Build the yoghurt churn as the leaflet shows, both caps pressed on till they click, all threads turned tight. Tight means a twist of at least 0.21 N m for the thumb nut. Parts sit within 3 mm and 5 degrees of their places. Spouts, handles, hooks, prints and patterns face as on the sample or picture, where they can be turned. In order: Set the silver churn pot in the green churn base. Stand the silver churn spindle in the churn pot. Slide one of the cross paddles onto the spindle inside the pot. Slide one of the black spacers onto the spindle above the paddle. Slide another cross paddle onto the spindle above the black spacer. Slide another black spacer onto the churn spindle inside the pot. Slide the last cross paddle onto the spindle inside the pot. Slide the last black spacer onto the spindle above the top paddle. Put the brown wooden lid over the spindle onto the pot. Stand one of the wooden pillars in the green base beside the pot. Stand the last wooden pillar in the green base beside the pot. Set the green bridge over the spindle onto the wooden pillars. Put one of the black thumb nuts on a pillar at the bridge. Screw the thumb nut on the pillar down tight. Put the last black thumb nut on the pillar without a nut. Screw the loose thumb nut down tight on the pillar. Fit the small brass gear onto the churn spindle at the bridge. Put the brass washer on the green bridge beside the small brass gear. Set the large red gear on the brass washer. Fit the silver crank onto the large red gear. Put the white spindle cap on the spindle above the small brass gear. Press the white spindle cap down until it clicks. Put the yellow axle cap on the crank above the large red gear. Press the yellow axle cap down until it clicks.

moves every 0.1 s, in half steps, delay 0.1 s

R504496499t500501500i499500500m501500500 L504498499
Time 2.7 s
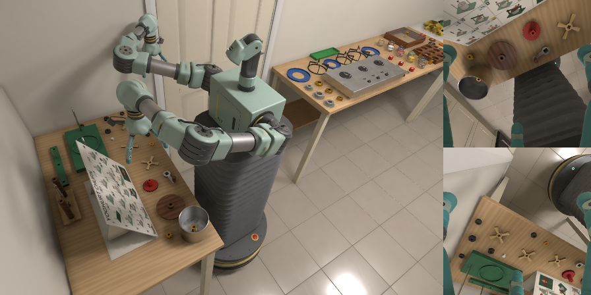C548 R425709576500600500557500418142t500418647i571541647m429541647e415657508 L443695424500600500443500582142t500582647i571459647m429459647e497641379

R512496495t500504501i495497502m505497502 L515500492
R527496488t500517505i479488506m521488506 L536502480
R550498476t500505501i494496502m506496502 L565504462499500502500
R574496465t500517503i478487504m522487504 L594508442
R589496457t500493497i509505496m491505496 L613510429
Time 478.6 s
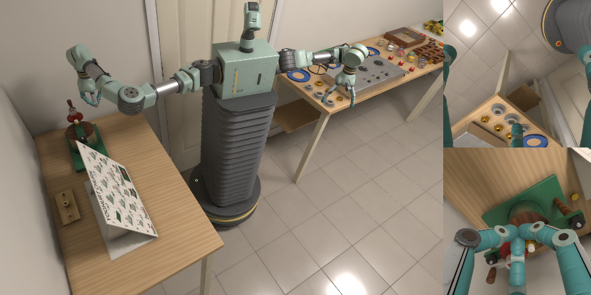C548 R372712499500600500451500413001t500493643i508505645m492505645e427673461 L662709537500600500407500464142t500582647i571459647m429459647e678682598

hold
B499497501
B497487503
B494472506
B491458508
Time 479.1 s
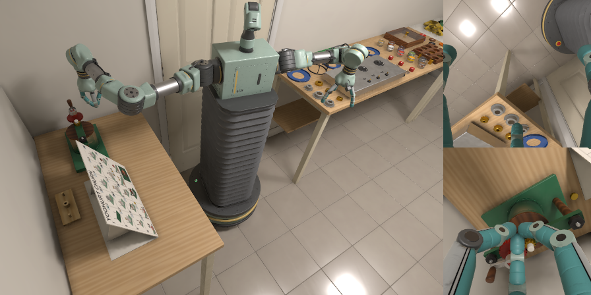C548 R372711499500600500451500413004t500490647i508505646m492505647e425673461 L662709538500600500407499464142t500582647i571459647m429459647e676682598

B489448510
B488442512
B488440512
B489444511
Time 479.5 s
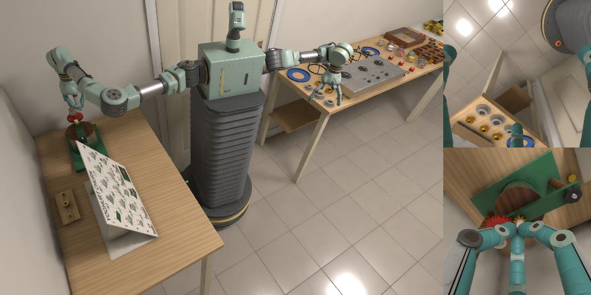C548 R353712492500600500453500412004t500490647i508505646m492505647e408673455 L642708538500600500408500462142t500582647i571459647m429459647e656682598

B490453509
B493466508
B496481505
hold
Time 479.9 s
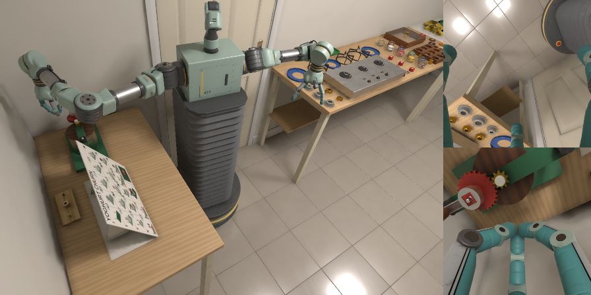C548 R334712483501600500456500410004t500490647i508505646m492505647e393672448 L622708537501600500409500459142t500582647i571459647m429459647e635682599

hold
hold
hold
hold
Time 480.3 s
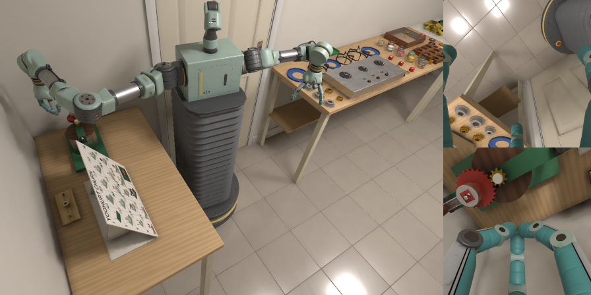C548 R335711482500600500456500410004t500490647i508505646m492505647e391672447 L623709538499600499409499459142t500582647i571459647m429459647e633682599

hold
hold
hold
hold
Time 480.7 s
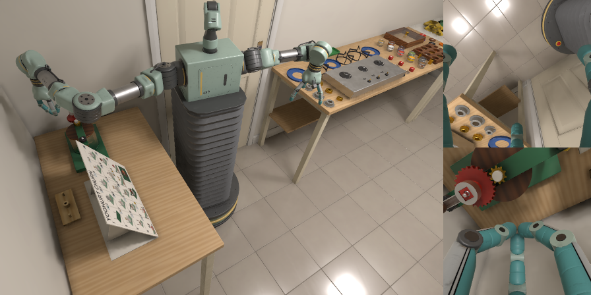C548 R334712482500600500456500410004t500490647i508505646m492505647e391673448 L621709537500600500409500459142t500582647i571459647m429459647e633682599

hold
hold
hold
hold
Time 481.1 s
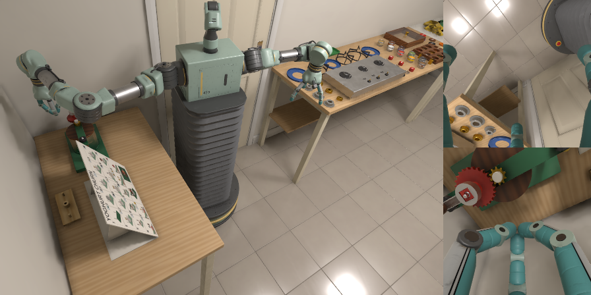C548 R334711482500600500456500410004t500490647i508505646m492505647e391673447 L622709537500600500409500459142t500582647i571459647m429459647e633682599

Re502492498
Re506472497
Re513452496
Re517438496
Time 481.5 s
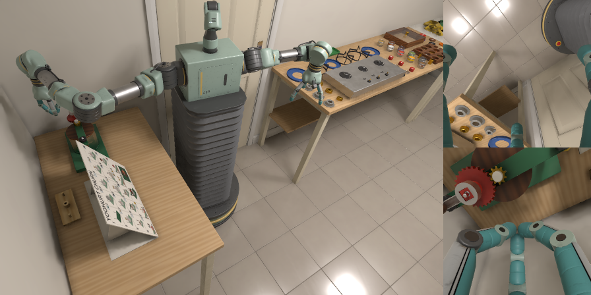C548 R334712482500600500456500410004t500490647i508505646m492505647e391671447 L622709537500600500409500459142t500582647i571459647m429459647e633682599

Re516434500
Re516430504
Re515428508
Re515426512
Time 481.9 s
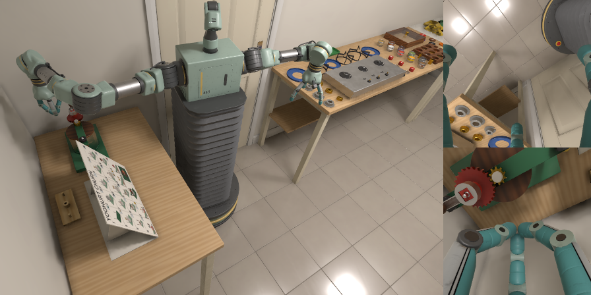C548 R334712482500600500456500410004t500490647i508505646m492505647e394661447 L622709537500600500409500459142t500582647i571459647m429459647e633682599

Re514426516
Re513424522
Re511424528
Re510424534
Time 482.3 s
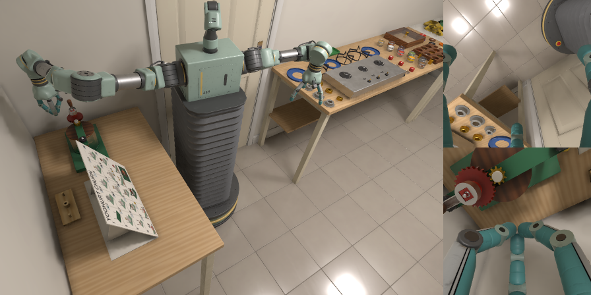C548 R334712482500600500456500410004t500490647i508505646m492505647e395649450 L622709537500600500409500459142t500582647i571459647m429459647e633682599

Re507426537
Re507428543
Re504432547
Re501434553
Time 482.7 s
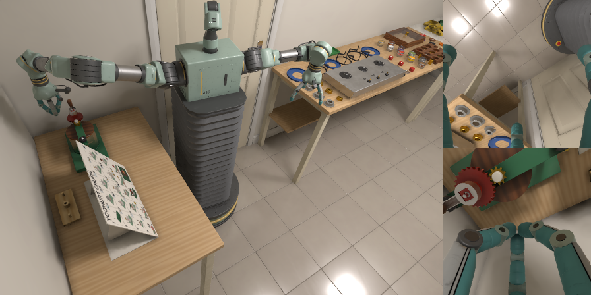C548 R334712482500600500456500410004t500490647i508505646m492505647e397637456 L622709537500600500409500459142t500582647i571459647m429459647e633682599

Re500446548
R500496502
hold
hold
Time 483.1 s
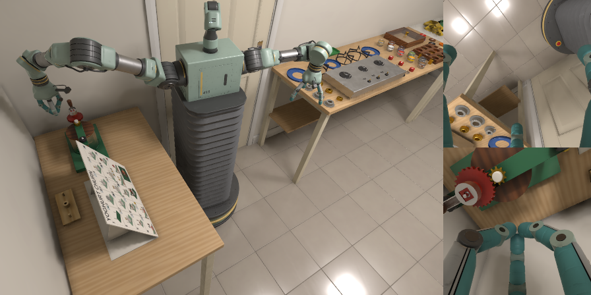C548 R334712482500600500456500410004t500490647i508505646m492505647e396627464 L622709537500600500409500459142t500582647i571459647m429459647e633682599

hold
R505498495500488498500
R510498487502472496500
R519498474503452492500
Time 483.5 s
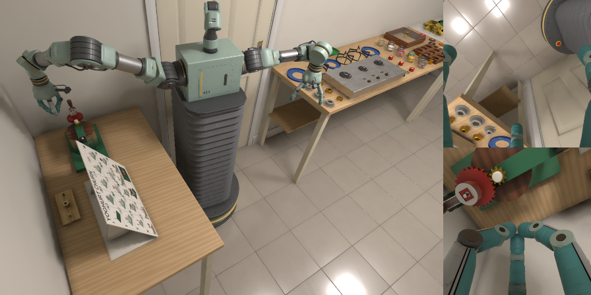C548 R334712482500600500457500410004t500490647i508505646m492505647e397627464 L622709537500600500409500459142t500582647i571459647m429459647e633682599

R527498465505436491500e513482506
R530498457504426488500e514486498
R530500455504422486500e515494492
R530500455502422484500
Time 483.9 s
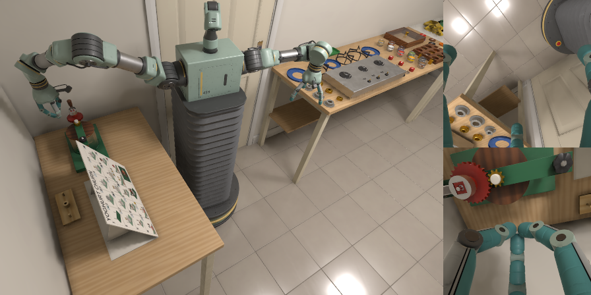C548 R338712477504600503487504401004t500490647i508505646m492505647e399624465 L622709537500600500409500459142t500582647i571459647m429459647e633682599

R530502455502422484500
R528502455500424484500e506498497
R526504455498426484500e505504491
R522512456498430484500
